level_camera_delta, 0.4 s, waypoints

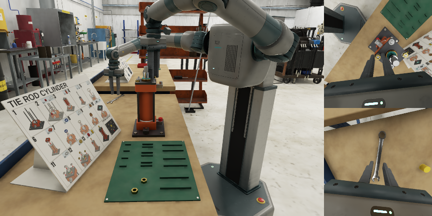R -318 385 1418, 0 100 0, 96 0 -30, 34. L -37 180 980, 0 100 0, -62 0 -79, 25. Base. Camera 430, 0 33 94, 100 -1 0

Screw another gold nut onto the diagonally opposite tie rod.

R500500500 L500499499500369501500 B500500500
